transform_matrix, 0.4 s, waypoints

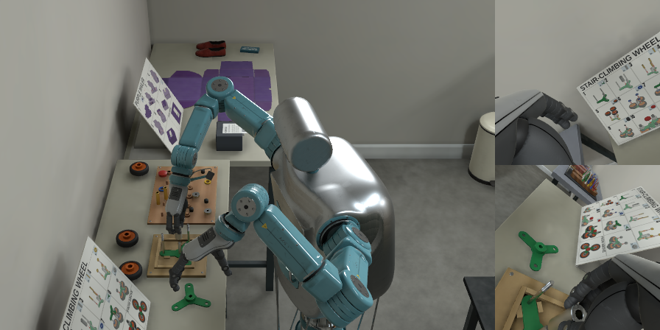R 421 -208 113, 0 0 -100, 59 81 0, 14, tips 16 33 124, 23 61 125, 5 63 125. L 464 327 423, 0 0 -100, -100 0 0, 96, tips 15 12 123, 21 -106 124, 4 -106 125. Base. Camera 668 1327 1437, -24 -78 -58, -96 29 0
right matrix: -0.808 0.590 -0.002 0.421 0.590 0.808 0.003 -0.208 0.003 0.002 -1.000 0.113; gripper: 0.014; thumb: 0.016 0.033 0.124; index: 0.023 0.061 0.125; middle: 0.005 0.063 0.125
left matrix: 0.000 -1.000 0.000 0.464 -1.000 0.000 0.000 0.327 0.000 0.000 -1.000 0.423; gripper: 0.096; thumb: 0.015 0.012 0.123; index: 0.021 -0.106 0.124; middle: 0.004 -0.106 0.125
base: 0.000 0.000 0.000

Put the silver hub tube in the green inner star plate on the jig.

right matrix: -0.808 0.589 0.020 0.419 0.590 0.808 0.017 -0.206 -0.006 0.026 -1.000 0.093; gripper: 0.000; thumb: 0.016 0.050 0.118; index: 0.022 0.054 0.123; middle: 0.006 0.053 0.121
left matrix: 0.000 -1.000 0.000 0.464 -1.000 0.000 -0.001 0.328 0.001 0.000 -1.000 0.423
